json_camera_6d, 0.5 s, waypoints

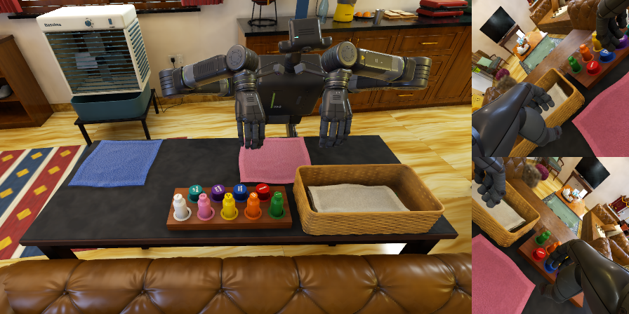R 54 -51 713, 1 80 61, 18 59 -78, 38, tips 15 20 125, 21 73 126, 4 74 125, -13 74 122, -27 76 109. L 253 -55 711, 2 80 60, 17 -60 78, 39, tips 14 -20 124, 21 -74 125, 4 -74 125, -13 -74 122, -28 -76 110. Base. Camera 572, -2 -77 -64
{"right": {"position": [0.054, -0.051, 0.713], "rotation": [0.983, -0.118, 0.137, 0.181, 0.594, -0.784], "gripper": 0.038, "thumb": [0.015, 0.020, 0.125], "index": [0.021, 0.073, 0.126], "middle": [0.004, 0.074, 0.125], "ring": [-0.013, 0.074, 0.122], "little": [-0.027, 0.076, 0.109]}, "left": {"position": [0.253, -0.055, 0.711], "rotation": [-0.985, -0.087, 0.146, 0.169, -0.598, 0.783], "gripper": 0.039, "thumb": [0.014, -0.020, 0.124], "index": [0.021, -0.074, 0.125], "middle": [0.004, -0.074, 0.125], "ring": [-0.013, -0.074, 0.122], "little": [-0.028, -0.076, 0.110]}, "base": [0.000, 0.000, 0.000]}

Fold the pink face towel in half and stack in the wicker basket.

{"right": {"position": [0.038, -0.054, 0.826], "rotation": [0.984, -0.127, 0.128, 0.180, 0.624, -0.761], "gripper": 0.042, "thumb": [0.015, 0.019, 0.125], "index": [0.021, 0.075, 0.126], "middle": [0.004, 0.075, 0.125], "ring": [-0.013, 0.076, 0.122], "little": [-0.027, 0.077, 0.109]}, "left": {"position": [0.238, -0.058, 0.825], "rotation": [-0.987, -0.089, 0.137, 0.162, -0.629, 0.760], "gripper": 0.042, "thumb": [0.015, -0.018, 0.124], "index": [0.021, -0.075, 0.125], "middle": [0.004, -0.075, 0.125], "ring": [-0.013, -0.076, 0.122], "little": [-0.028, -0.078, 0.110]}, "base": [0.000, 0.000, 0.000]}
